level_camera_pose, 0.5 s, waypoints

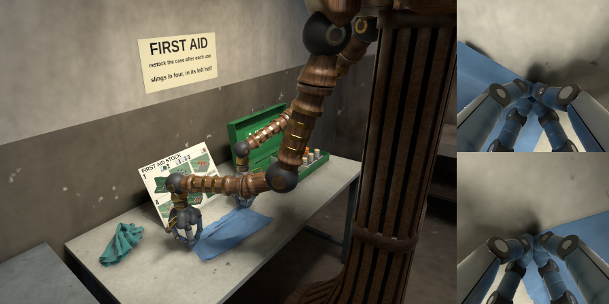R 39 850 1311, 1 99 -11, -21 -11 -97, 0, tips 0 -10 181, 10 0 179, 0 10 180, -10 -1 178. L -199 852 1045, 10 99 0, -93 10 -35, 0, tips 0 9 180, 11 1 181, 0 -10 179, -10 -2 178. Base. Camera 1678, -2 40 92, 100 5 0
R510713578501599489479489403000t500500500i500500500m500500500r500500500 L450713511510599500407510465000t500500500i500500500m500500500r500500500 B500500500

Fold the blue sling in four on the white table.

R511712577501599488480489403000t500528481i466500474m500463473r533502475 L451712510510599500407510465000t500475483i463499473m500533475r532502477
